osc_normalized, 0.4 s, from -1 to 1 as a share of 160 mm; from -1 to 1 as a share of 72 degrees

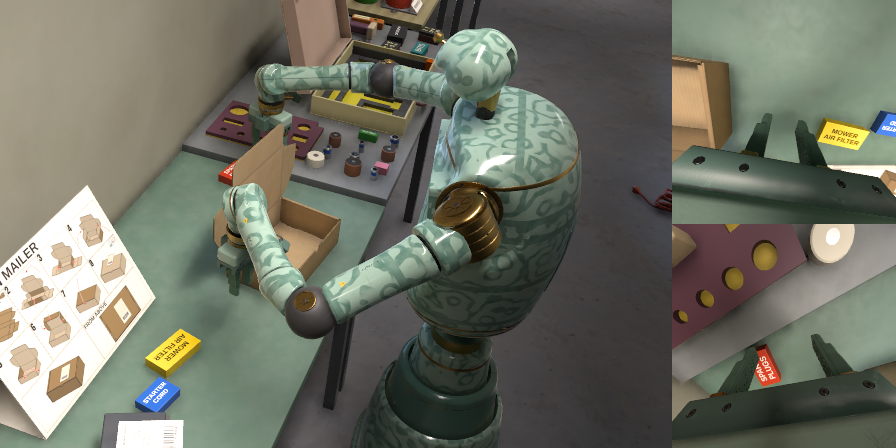R 573 -405 886, 0 -1 -100, -92 40 0, 74. L 484 176 922, 0 0 -100, 35 94 0, 34. Base. Camera 162 1452 2115, 9 -79 -61, -98 -19 11

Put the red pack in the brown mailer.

[0.000, 0.000, 0.000, 0.000, 0.000, 0.000, -0.35, 0.000, 0.000, 0.000, 0.000, 0.000, 0.000, 0.38, 0.192, -0.203, 0.087]
